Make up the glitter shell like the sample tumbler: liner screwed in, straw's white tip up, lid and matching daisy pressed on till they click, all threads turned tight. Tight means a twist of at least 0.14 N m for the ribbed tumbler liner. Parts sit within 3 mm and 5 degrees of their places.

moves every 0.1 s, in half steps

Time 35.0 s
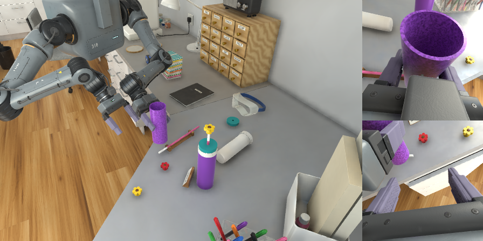C536 R452645442559571461445500416088e347610429 L484641439560545434426500433064e474628558

B528546505
B532551505
B534554506
B534555506
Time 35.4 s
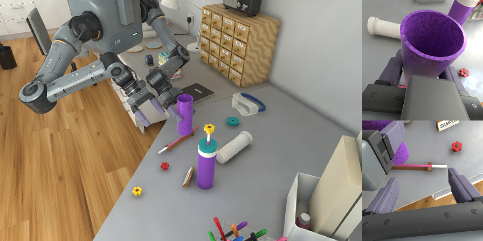C536 R474645453560571462447500416088e372610439 L507641451561545435427500432064e497628570

B534555506
B534554505
B532551505
B529547505
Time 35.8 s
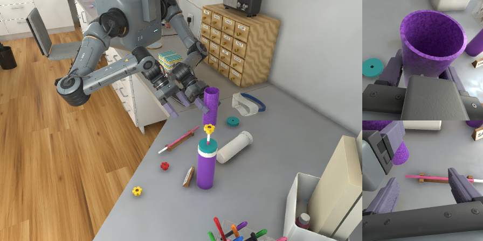C536 R505645469561571463448500415088e400610452 L537641467562545436428500430064e522628585

B525541505
B521533504
B516525502
B510516501
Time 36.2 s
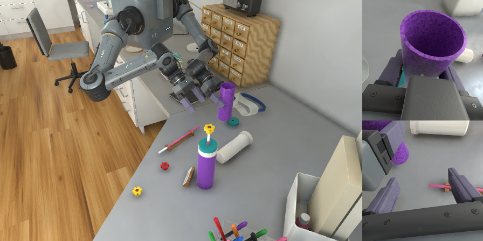C536 R521645477561571464449500414088e418610460 L553641476563545437429500430064e538628594

B504507501
hold
hold
hold
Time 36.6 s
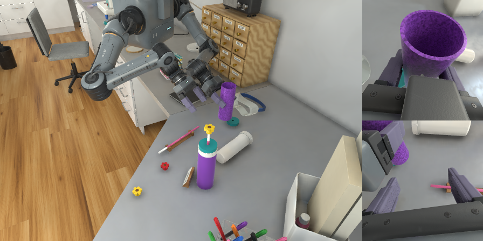C536 R521645478561571464449500414088e419610461 L553641476563545437429500429064e540628596

hold
hold
hold
hold
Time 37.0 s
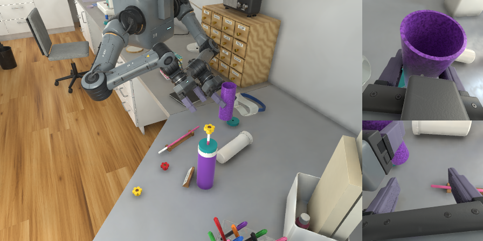C536 R521645478561571464449500414088e419610461 L553641476563545437429500429064e540628596

R500506484498494509500e501482493
R502514466498488519500e501464486
R510518442501482528500e506456479
R520522419501476534500e520454480
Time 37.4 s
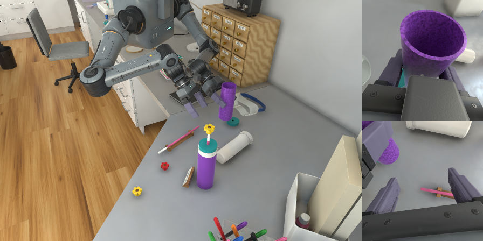C536 R522649468552580470459492409088e420603458 L553641476563545437429500429064e540628596

R536516403502476532500e539456480
R545510395502480527500e552462482
R550504392498484522500e562462486
R551500390494486521500e574462490
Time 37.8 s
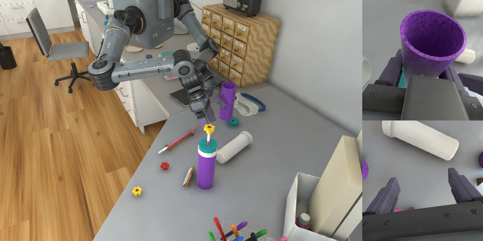C536 R531651448540588477474487404088e431595454 L553641476563545437429500429064e540628596

R553496391491484524500e589458494
R555496398492476527500e601454501
R557498431497464526500e609450510
R559502467505452527500e615444522
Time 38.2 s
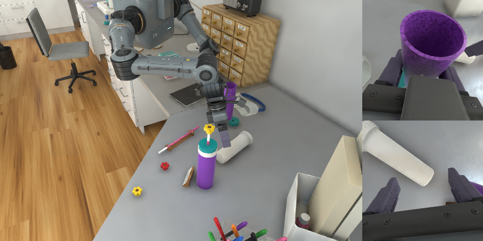C536 R544650427526595482502481402088e453585454 L553640476563545437429500429064e540628596

R562506506511440521500e616454533
R569510552521432512500e611466544
R571514584527430501500e595472547
R567508589525438491500e571478543
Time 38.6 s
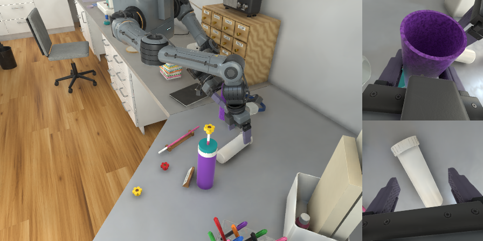C536 R560653439522597510551497414088e477576463 L554641476563545437429500429064e540628596

R554502573520452488500e549482531
R537500550513468490500
R522502527508484493500
R509502512
